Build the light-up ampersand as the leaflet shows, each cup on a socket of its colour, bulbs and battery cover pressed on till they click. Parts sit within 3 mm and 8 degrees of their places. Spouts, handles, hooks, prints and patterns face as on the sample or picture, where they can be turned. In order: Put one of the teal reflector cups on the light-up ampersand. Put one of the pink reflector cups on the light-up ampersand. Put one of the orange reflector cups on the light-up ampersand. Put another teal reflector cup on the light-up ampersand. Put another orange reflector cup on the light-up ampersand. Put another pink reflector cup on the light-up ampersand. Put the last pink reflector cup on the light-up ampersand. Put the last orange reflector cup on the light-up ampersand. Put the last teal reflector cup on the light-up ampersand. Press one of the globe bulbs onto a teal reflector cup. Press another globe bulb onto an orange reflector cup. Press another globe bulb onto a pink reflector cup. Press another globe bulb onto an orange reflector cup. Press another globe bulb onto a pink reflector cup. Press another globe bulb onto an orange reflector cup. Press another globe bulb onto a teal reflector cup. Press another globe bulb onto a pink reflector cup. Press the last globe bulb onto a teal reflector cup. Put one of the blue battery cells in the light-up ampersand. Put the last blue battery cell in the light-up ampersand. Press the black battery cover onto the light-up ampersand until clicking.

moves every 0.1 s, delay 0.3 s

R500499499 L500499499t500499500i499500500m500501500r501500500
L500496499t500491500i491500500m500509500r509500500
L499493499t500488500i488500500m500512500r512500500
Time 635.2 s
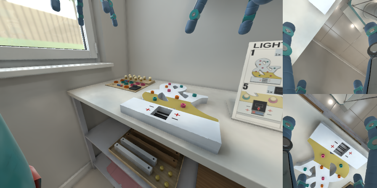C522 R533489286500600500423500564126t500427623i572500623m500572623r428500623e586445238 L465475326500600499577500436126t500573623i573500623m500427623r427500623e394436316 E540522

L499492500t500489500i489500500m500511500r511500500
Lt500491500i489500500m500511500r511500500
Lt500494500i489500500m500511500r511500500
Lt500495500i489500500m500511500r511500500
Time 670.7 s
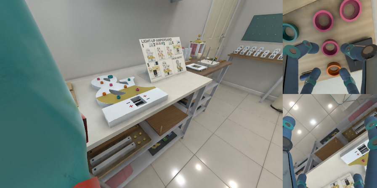C534 R544484279499600500437500577126t500427623i572500623m500572623r428500623e587454225 L386566338499600500546501589049t500531623i531500623m500469623r468500623e370505269 E552534

L500511500t500496499i494500499m500507498r506500498
Lt500502500i503500501m500496501r497500501
L499501500t500502500i503500501
hold
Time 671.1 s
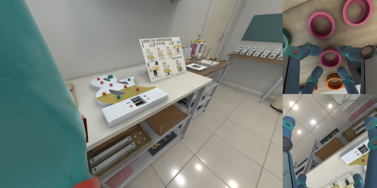C534 R544484279500600500437500577126t500427623i572500623m500572623r428500623e587454225 L386574338499600500546501589039t500527622i526500622m500475622r474500622e372508270 E552534

Lt500501501
L500498499t500503501i504500501m500496501r495500501
L500493499i503500500
L500488499i503500500
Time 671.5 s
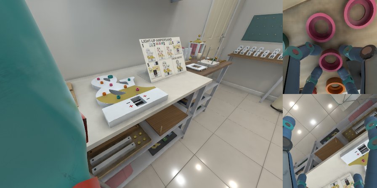C534 R544484279500600500437500577126t500427623i572500623m500572623r428500623e587454225 L385576339499600500546501589043t500529622i528500623m500472623r473500622e372509270 E552534

L500481499r499500500
L500477500
L500478501e497493501
L500482502e498496502
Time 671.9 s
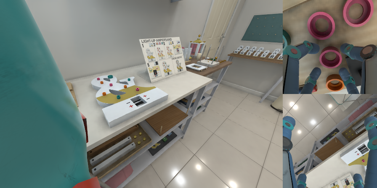C534 R544484279500600500437500577126t500427623i572500623m500572623r428500623e587454225 L385574338499600500546501589049t500531623i531500623m500469623r469500623e372508269 E552534

L500490501
hold
hold
hold
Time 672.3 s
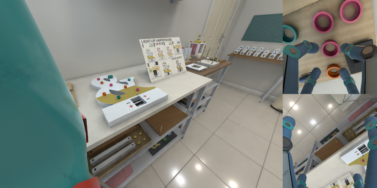C534 R544484279500600500437500577126t500427623i572500623m500572623r428500623e587454225 L386565339499600500546500589049t500531623i532500623m500469623r468500623e370505269 E552534

L500508500t500497499i497500499m500504499r503500499
L500517501t500494498i492500498m500509497r508500498
L500521501t500498499i498500499m500503499r502500499
L499520500t500496499i494500499m500506499r506500499
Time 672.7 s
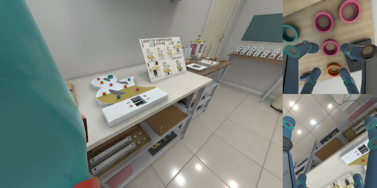C534 R544484279500600500437500577126t500427623i572500623m500572623r428500623e587454225 L386564339499600500546500589049t500531623i532500623m500469623r468500623e370504270 E552534

L499515500t500501501i502500501m500497501r498500501
L500510500t500501501m500497501
L500505500
hold
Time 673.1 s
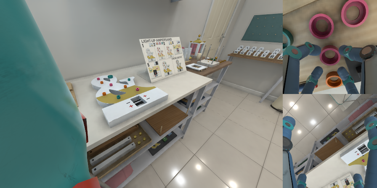C534 R544484279500600500437500577126t500427623i572500623m500572623r428500623e587454225 L385573339499600500546501589040t500528622i527500622m500474622r473500622e372508270 E552534

hold
hold
L500500499t500495500i496500500m500504500r504500500
hold
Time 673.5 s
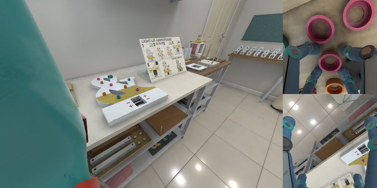C534 R544484279500600500437500577126t500427623i572500623m500572623r428500623e587454225 L385576339499600500546501589043t500528623i529500623m500472623r472500623e372509270 E552534

L499500500i496500500m500504500
Lt500497500i496500500m500504500r504500500
Lt500499500i499500500m500501500r501500500
L500497500t500495498i494500498m500506498r506500498
L500491500t500492497i489500496m500512496r511500496
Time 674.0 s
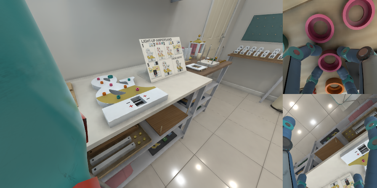C534 R544484279499600500437500577126t500427623i572500623m500572623r428500623e587454225 L386576339499600500546501589036t500524623i526500623m500475623r474500623e372509270 E552534

L501482500t500490496i487500495m500514495r513500495
L504472501m500513495
L510464505e496490507
L522463511
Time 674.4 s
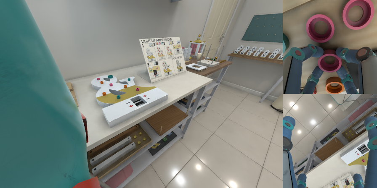C534 R544484279500600500437500577126t500427623i572500623m500572623r428500623e587454225 L386575339499600500546501589032t500522622i522500622m500477622r477500622e372508270 E552534

L534468516
L542479521
L546488523
L548494524
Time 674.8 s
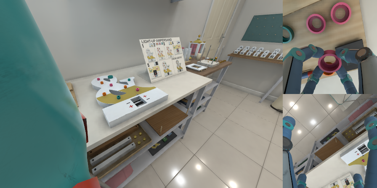C534 R544484279500600500437500577126t500427623i572500623m500572623r428500623e587454225 L391562342499600500546500589031t500521622i522500622m500477622r477500622e370505273 E552534

L548497524
L548499525e518500546
L548499524e520498545
L548499524
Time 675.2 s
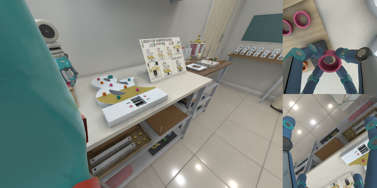C534 R544484279500600500437500577126t500427623i572500623m500572623r428500623e587454225 L410556352499600500546501589031t500521622i522500622m500477622r477500622e374506290 E552534

L547499524
L544500523
L539501520
L529503515
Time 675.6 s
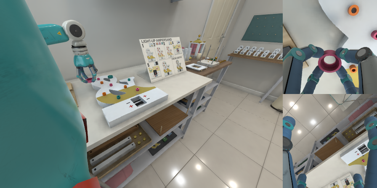C534 R544484279500600500437500577126t500427623i572500623m500572623r428500623e587454225 L431556363499600499546501589031t500521622i522500622m500477622r477500622e383507310 E552534

L520505510e518509511
L510504504
hold
hold
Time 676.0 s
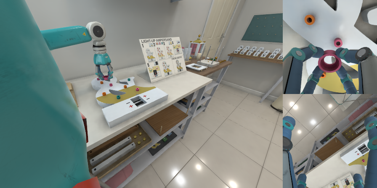C534 R544484279499600500437500577126t500427623i572500623m500572623r428500623e587454225 L448557372499600499546501589031t500521622i522500622m500477622r477500622e395508323 E552534

hold
L500498500
L500500500
L499509502
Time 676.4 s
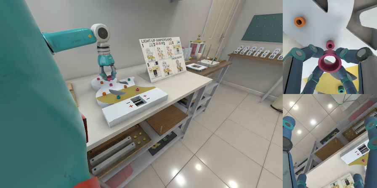C534 R544484279499600500437500577126t500427623i572500623m500572623r428500623e587454225 L450558373499600499546501589031t500521622i522500622m500477622r477500622e398510325 E552534

L498518504
L499521504
L500521502
L500517500
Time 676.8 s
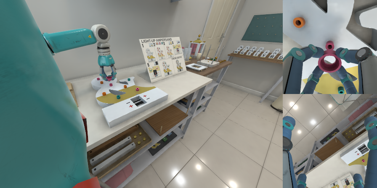C534 R544484279499600500437500577126t500427623i572500623m500572623r428500623e587454225 L450560374499600499546501589031t500521622i522500622m500477622r477500622e398511325 E552534

L499512500
L499506500
hold
hold
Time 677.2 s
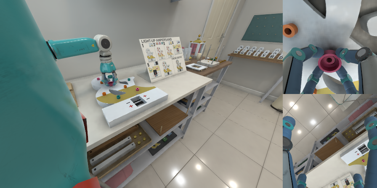C534 R544484279499600500437500577126t500427623i572500623m500572623r428500623e587454225 L450569375499600499546501589031t500521622i522500622m500477622r477500622e400514324 E552534

hold
L500500500t500496498i495500498m500506498r506500498
Lt500501500i499500500m500501500r501500500
Lt500502500i501500500m500499500r498500500
L500498499t500503500i503500500m500497500r497500500
L500492499t500503500i504500500m500496500r496500500
L498485498500499499500t500507500i507500500m500493500r493500500
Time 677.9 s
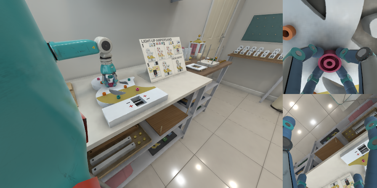C534 R544484279499600500437500577126t500427623i572500623m500572623r428500623e587454225 L450570375499600499546501589032t500522622i523500622m500477622r477500622e400514324 E552534

L489482491500498499500
L479483482500497500500r496500501e478494484
L469488473500496500500t500502501i503500501m500498501r498500501e471495474
L463493468500496500500e467495466
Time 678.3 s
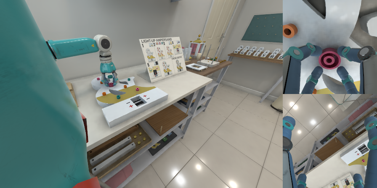C534 R544484279499600500437500577126t500427623i572500623m500572623r428500623e587454225 L450567374500600499546501589040t500526623i526500622m500473622r473500622e399513324 E552534

L460497466500495500500t500501500
L461499466500494500500
L461499466500493500500
L460499466499493500500
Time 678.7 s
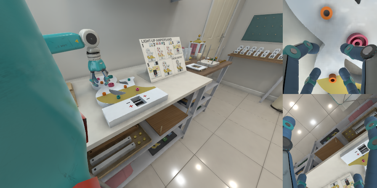C534 R544484279499600500437500577126t500427623i572500623m500572623r428500623e587454225 L438562364500600500541500591049t500531623i531500623m500469623r469500623e388510313 E552534

L460499466499493500500
L461500467500493500500
L460500467500493501500
L460500467500493501500e494497448
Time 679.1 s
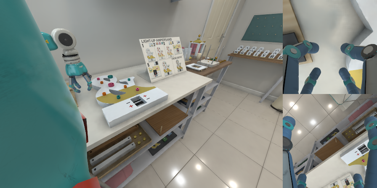C534 R544484279499600500437500577126t500427623i572500623m500572623r428500623e587454225 L421562349500600500531500595049t500532623i532500623m500469623r469500623e375507294 E552534

L464501470500494500500e504510448
L468502474500494500500e510516454
L475504480499495500500e508511467
L483506486499496500500e508509479
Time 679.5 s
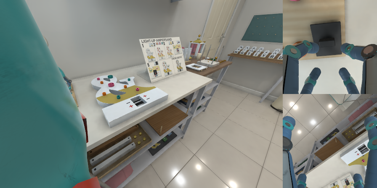C534 R544484279499600500437500577126t500427623i572500623m500572623r428500623e587454225 L404562335499600500521500598049t500532623i532500623m500469623r469500623e370503272 E552534

L492504493e505507489
L498501498
hold
hold
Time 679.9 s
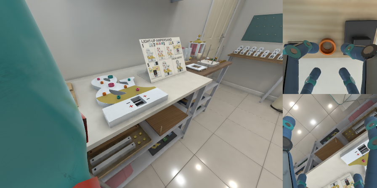C534 R544484279500600500437500577126t500427623i572500623m500572623r428500623e587454225 L393564325500600499513501599049t500532623i532500623m500469623r469500623e373508257 E552534

L500508500t500497500i497500500m500503500r503500500
L500517501i494500499m500505499r505500499
L500520501i497500500m500502500r502500500
L500519501t500498500i495500499m500505499r504500499
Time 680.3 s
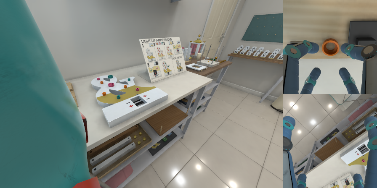C534 R544484279499600500437500577126t500427623i572500623m500572623r428500623e587454225 L392564325500600499513501599049t500532623i532500623m500469623r469500623e374509256 E552534

L499515500t500500501i501500500m500499500r499500500
L500511500501500500500m500499500
hold
L500501499
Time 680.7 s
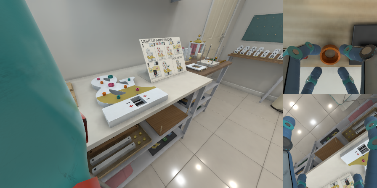C534 R544484279500600500437500577126t500427623i572500623m500572623r428500623e587454225 L392573325500600499513501599043t500529623i528500623m500472623r472500623e376512256 E552534

Lt500500499
hold
L500499500t500494499i496500500m500504500r503500500
L500500500t500495500i495500500r504500500
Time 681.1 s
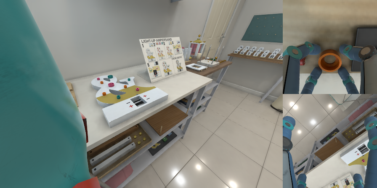C534 R544484279500600500437500577126t500427623i572500623m500572623r428500623e587454225 L392576325500600500513500599044t500529624i529500623m500472623r471500623e377513256 E552534

Lm500504500
Lt500497500i495500500m500504500r504500500
Lm500504500r504500500
Lt500497499i496500499m500504499r504500499
L500497500t500494498i491500497m500509497r509500497
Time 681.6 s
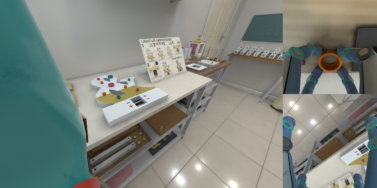C534 R544484279500600500437500577126t500427623i572500623m500572623r428500623e587454225 L392576325500600500513500599036t500524623i525500623m500474623r474500623e377513256 E552534

L500491500t500490496i486500494m500514494r513500494
L500483501t500491496m500513495
L503474503r512500495
L506467507
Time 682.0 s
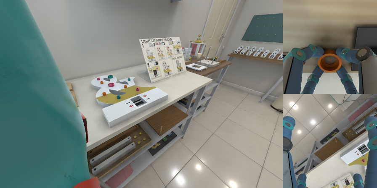C534 R544484279500600500437500577126t500427623i572500623m500572623r428500623e587454225 L392575325500600500513500599032t500522623i522500623m500477623r477500623e376513256 E552534

L513464517r511500496
L520468527e497501538
L527477535e503507548
L530487539e506506553
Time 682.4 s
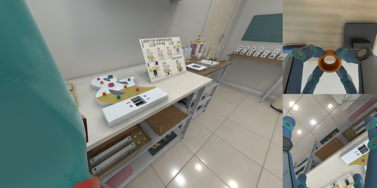C534 R544484279500600500437500577126t500427623i572500623m500572623r428500623e587454225 L394564328500600500513500599030t500521622i522500623m500477622r478500622e374510258 E552534

L531494540e505496555
L531497541e507493554
L532499542e509488554
L532499542e515491552
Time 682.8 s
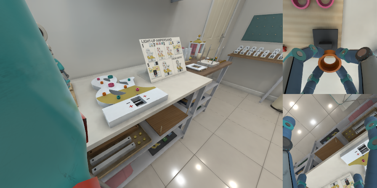C534 R544484279500600500437500577126t500427623i572500623m500572623r428500623e587454225 L406556343500600500513500599030t500521622i521500623m500477622r477500622e374511277 E552534

L531498541
L530499541
L528500538
L525501533501499500500
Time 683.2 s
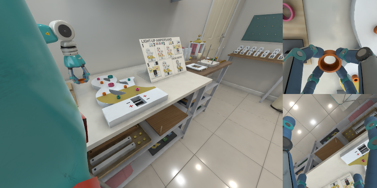C534 R544484279500600500437500577126t500427623i572500623m500572623r428500623e587454225 L420556362500600499513501599030t500521622i521500623m500477622r477500622e378507301 E552534

L519503525
L512505516
L506503508
hold
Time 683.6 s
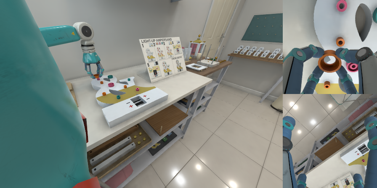C534 R544484279500600500437500577126t500427623i572500623m500572623r428500623e587454225 L431557378499600500512501599030t500521622i521500623m500477622r477500622e389507318 E552534

hold
L499499499
hold
hold
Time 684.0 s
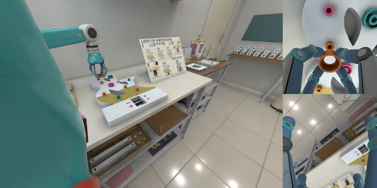C534 R544484279500600500437500577126t500427623i572500623m500572623r428500623e587454225 L434558381499600500512500599030t500521622i521500623m500477622r477500622e393507322 E552534

hold
L499499499
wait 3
L499508501
L498518503
L498522502e506512497
